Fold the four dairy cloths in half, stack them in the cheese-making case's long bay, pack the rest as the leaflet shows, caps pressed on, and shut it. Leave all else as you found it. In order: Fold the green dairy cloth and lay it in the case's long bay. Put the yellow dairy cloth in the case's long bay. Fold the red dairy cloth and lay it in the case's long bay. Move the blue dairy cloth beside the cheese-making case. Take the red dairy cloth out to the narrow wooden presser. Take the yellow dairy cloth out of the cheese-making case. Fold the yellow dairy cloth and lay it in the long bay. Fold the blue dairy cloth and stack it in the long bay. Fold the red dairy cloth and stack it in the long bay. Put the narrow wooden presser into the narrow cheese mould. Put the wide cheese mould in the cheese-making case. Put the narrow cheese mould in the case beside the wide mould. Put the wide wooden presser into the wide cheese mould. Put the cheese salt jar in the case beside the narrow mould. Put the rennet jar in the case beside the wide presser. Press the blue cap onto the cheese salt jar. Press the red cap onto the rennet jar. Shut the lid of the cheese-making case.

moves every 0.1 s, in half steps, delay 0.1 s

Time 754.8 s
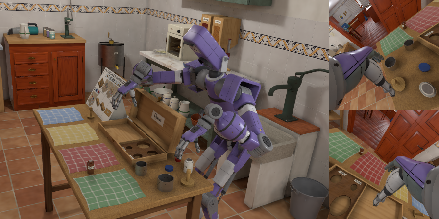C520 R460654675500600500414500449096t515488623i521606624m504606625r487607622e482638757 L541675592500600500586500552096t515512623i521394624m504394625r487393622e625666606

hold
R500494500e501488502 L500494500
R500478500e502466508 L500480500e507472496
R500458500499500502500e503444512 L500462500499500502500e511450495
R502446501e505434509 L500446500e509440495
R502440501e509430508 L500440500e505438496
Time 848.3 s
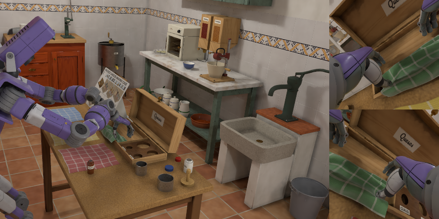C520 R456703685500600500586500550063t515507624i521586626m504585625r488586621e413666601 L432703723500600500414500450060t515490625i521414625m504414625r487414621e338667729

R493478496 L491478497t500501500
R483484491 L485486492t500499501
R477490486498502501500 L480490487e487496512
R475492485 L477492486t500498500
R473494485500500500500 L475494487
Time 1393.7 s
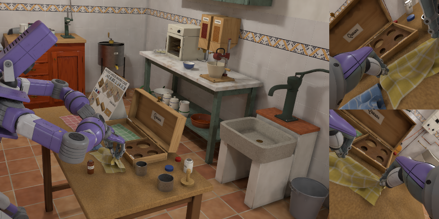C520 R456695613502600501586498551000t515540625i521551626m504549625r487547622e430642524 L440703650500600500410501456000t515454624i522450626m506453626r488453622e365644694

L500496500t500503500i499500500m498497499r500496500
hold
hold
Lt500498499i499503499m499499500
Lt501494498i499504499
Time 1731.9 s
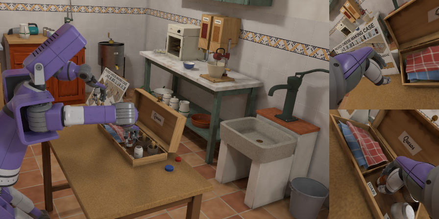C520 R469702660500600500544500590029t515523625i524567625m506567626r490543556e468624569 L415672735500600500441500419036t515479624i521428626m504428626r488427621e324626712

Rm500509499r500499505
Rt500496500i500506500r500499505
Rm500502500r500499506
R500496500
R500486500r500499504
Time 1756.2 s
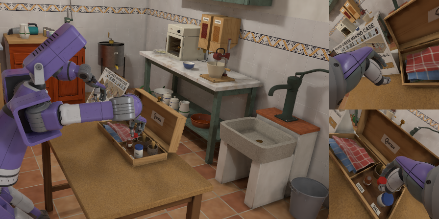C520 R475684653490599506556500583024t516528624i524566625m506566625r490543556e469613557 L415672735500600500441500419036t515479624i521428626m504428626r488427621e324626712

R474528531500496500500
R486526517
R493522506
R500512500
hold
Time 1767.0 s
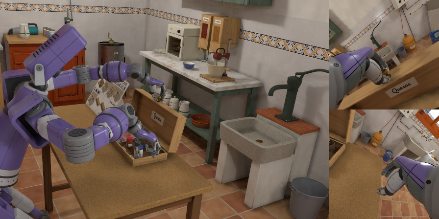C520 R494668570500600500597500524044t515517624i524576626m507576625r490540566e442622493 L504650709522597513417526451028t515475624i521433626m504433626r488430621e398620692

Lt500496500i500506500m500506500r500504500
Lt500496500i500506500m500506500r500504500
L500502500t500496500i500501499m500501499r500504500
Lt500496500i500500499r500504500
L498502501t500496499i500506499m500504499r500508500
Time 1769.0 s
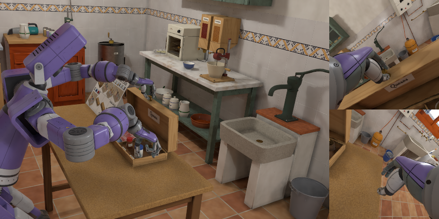C520 R495668570500600500597500524044t515517624i524576626m507576625r490540566e442622493 L491648701531593518420536452013t516469624i521442625m504441625r488447621e384620703

L455496474505500494500e467500516
L457498475502500493500e469504515
L460500477503500495500e471508515
L467500481503500495500e478506511
L475498487503500495500e483502507
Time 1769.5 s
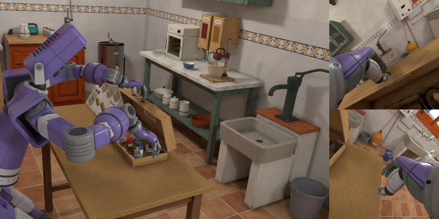C520 R495668570500600500597500524044t515517624i524576626m507576625r490540566e442622493 L480649694536591521422542454013t516470624i521442625m504441625r488447621e375622707

L486496494e492496502
L493496496
L496492499
hold
L496492499
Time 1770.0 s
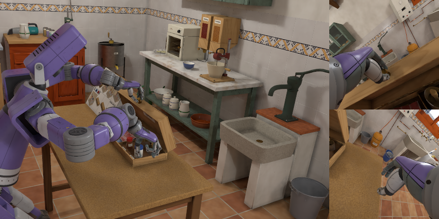C520 R495668570500600500597500524044t515517624i524576626m507576625r490540566e442622493 L477649692539590523423545454014t516470624i521441625m504441625r488447621e373622708

L490494495501500498500
L480498489503500495500
L470502484504500493500
L463506480506500492500
L460510477507500489500
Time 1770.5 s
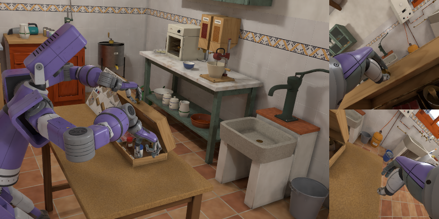C520 R495668570500600500597500524044t515517624i524576626m507576625r490540566e442622493 L473650690541588524425548455014t516470624i521441625m504441625r488447621e370624709

L455516476507500489500
L455518474507500489500
L453522474509500487500e477518507
L455524474509500487500
L457526475507500489500t498486496
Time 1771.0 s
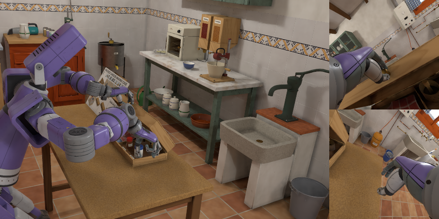C520 R495668570500600500597500524044t515517624i524576626m507576625r490540566e442622493 L463655684551581530431559459014t516470624i521441625m504441625r488447621e365629711

L460528477507500489500
L458532477507500489500
L460536477507500489500
L462538478507500488500e493532496
L465540481507500488500e494534493
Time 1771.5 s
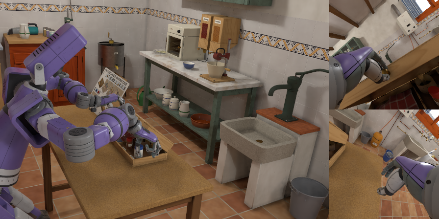C520 R495668570500600500597500524044t515517624i524576626m507576625r490540566e442622493 L454663679559572535438569463015t515471624i521441626m504440626r488447621e361638711

L465542481507500489500e494536493
L468544482506500492500e495538491
L470546484504500493500e495536491
L473546485505500494500e497534490
L475546487e497530490
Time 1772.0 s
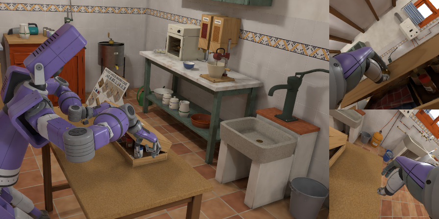C520 R495668570500600500597500524044t515517624i524576626m507576625r490540566e442622493 L446673674567564539445577467015t514470624i521440626m504440626r488447621e359647710

L480544489502500499500e497528490
L483542491502500499500e497526490
L485540492502500499500e499524490
L488534493501500498500t502485495i500509497m500504499e502520491
L490532495e502518491
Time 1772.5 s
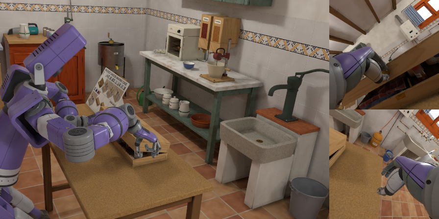C520 R494668570500600500597500524044t515517624i524576626m507576625r490540566e442622493 L442684672568561540448579469015t514470624i521441626m504440625r488447621e359654707

L491530497e500516492
L493526498502500499500e500514494
L496522499e502512493
L500518500t501494499i500504499m500501500
L501514502t501496499i500503499
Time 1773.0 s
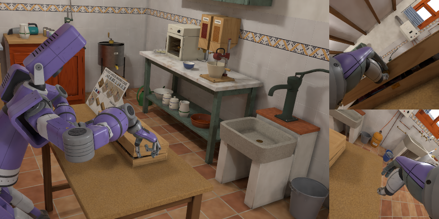C520 R494668570500600500597500524044t515517624i524576626m507576625r490540566e442622493 L439691670569560541449580470010t514467623i521443625m504442625r488447621e359658706

L501514502
L502512501501500498500m500501499
L502508501t501494499i499501500
L502504501
L502502501
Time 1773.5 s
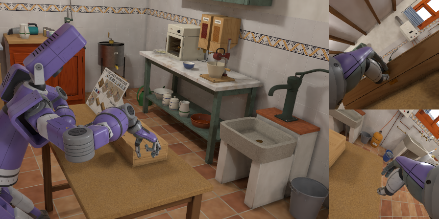C520 R494668570500600500597500524044t515517624i524576626m507576625r490540566e442622493 L439695670570559541449581470011t515470624i521444625m504443625r488447621e359660705

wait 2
L502502501t501497499
L500500500t500501500i500501500
Li500499500m500499500r500499500
L500500500t500502500i500498500m500498500r500498500
L498500499t500502500i500497500m500497500r500497500
Lt500503500i500497500m500496500r500496500
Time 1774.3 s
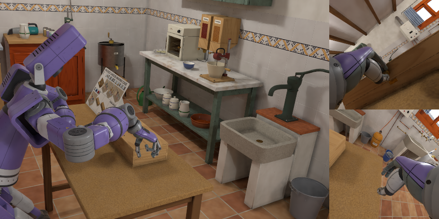C520 R494668570500600500597500524044t515517624i524576626m507576625r490540566e442622493 L438695670570559541450581470014t515471624i521442625m504442625r488445621e359660705

L495498497t500508500i500489500m500489500r500489500
L495498497t500513500i500484500m500486500r500484500
L497500497t501510501m500487501
L497500497t501505501r500489500
Lr500493500
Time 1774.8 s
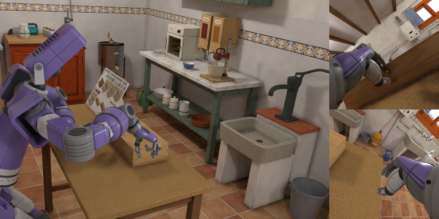C520 R494668570500600500597500524044t515517624i524576626m507576625r490540566e442622493 L437695669570559541450581470042t515483624i521425625m504426625r488429621e358660705

Lt500499500
hold
hold
L490492495
L478482488
L463472480e475510499
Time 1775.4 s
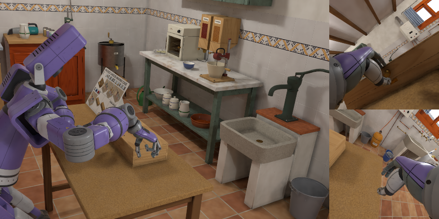C520 R494668570500600500597500524044t515517624i524576626m507576625r490540566e442622493 L436694669570559541450581470043t515482625i521424625m504424626r488423621e358660705

L454466478499498502500e460516497
L453464497495496506500e449504505
L469474509495496506500e462494507
L490490507
hold
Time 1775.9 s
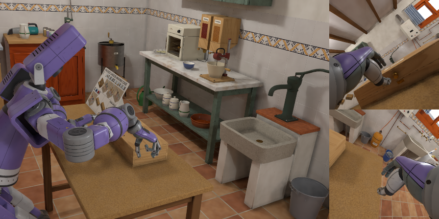C520 R494668570500600500597500524044t515517624i524576626m507576625r490540566e442622493 L426686666567562541447578467043t515482625i521424625m504424626r488423621e348662705

hold
hold
B499500500
B491500500
B477500500
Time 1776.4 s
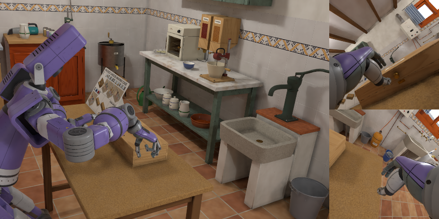C520 R494668570500600500597500524044t515517624i524576626m507576625r490540566e442622493 L426686666567562541447578467043t515482625i521424625m504424626r488423621e348661705

R495498497500500500500 L495498497500500500500 B461500500
B450500500
B444500500
B445500500
B451500500
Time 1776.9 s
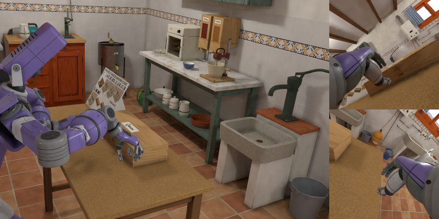C520 R474668558500600500597500524044t515517624i524576626m507576625r490540566e425622483 L406686655567562541447578467043t515482625i521424625m504424626r488423621e331661695

B464500500
B480500500
hold
hold
hold
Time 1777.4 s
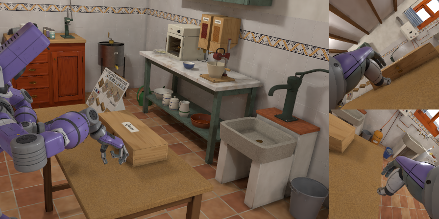C520 R462668551500600500597500524044t515517624i524576626m507576625r490540566e410622474 L394686648567562541447578467043t515482625i521424625m504424626r488423621e316661687

hold
L498498499
hold
hold
hold
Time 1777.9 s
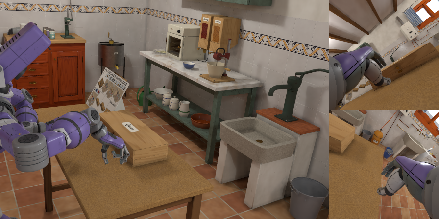C520 R463668551500600500597500524044t515517624i524576626m507576625r490540566e411622475 L395686648567562541447578467043t515482625i521424625m504424626r488423621e317661687

hold
hold
hold
hold
hold
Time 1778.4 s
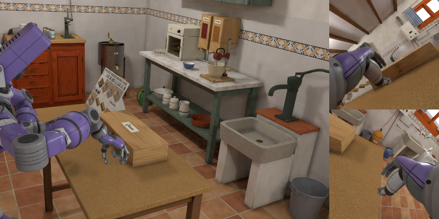C520 R463668551500600500597500524044t515517624i524576626m507576625r490540566e411622475 L394686648567562541447578467043t515482625i521424625m504424626r488423621e317661687

hold
hold
hold
hold
hold
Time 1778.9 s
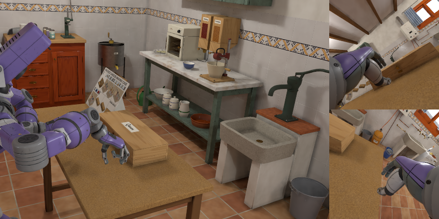C520 R463668551500600500597500524044t515517624i524576626m507576625r490540566e411622475 L394686648567562541447578467043t515482625i521424625m504424626r488423621e317661687

done
